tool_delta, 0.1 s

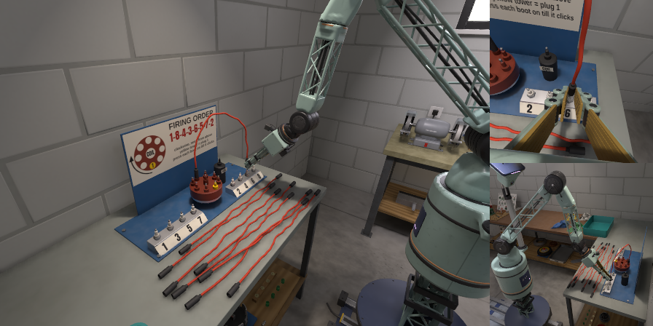R 39 547 1043, -55 73 40, 58 -1 81, 15. Base. Camera 661, 1 47 88, 100 -2 0

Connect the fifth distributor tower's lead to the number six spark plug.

R494499507500501500485 B500500500
